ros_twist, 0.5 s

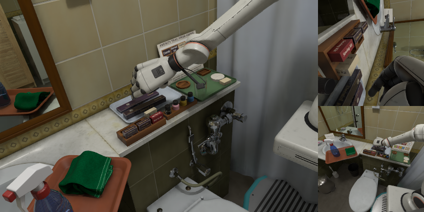R 652 348 78, 72 -12 -68, 21 98 5, 30, tips 21 31 177, 22 102 178, 9 62 105, -14 57 93, -31 56 84. Base. Camera -34 878 577, 63 -55 -55, -71 -69 -12

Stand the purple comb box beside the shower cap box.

twist: {linear: {x: 0.027, y: -0.002, z: 0.017}, angular: {x: 0.30, y: 0.37, z: -0.47}}
gripper: {position: 0.028}
thumb: {thumb_x: 0.000, thumb_y: 0.004, thumb_z: -0.001}
index: {index_x: -0.001, index_y: -0.002, index_z: -0.001}
middle: {middle_x: 0.000, middle_y: 0.000, middle_z: -0.001}
ring: {ring_x: 0.000, ring_y: 0.001, ring_z: 0.003}
little: {little_x: -0.001, little_y: 0.000, little_z: 0.003}
cmd_vel: {linear: {x: 0.000, y: 0.000}, angular: {z: 0.000}}
